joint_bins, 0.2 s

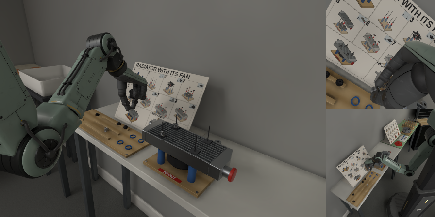R joints -78 8 118 -15 -92 21, 222 497 142, -1 0 -100, 62 79 0, 1, tips 20 41 149, 22 68 150, 8 53 80, -14 50 71. Torso joints 735. Base. Camera 384 -228 445, -5 92 -39, 100 7 4

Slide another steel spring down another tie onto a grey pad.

149 124 143 140 122 109 0 128 128 128 128 128 128 128 128 128 128 128 128 128 128 128 128
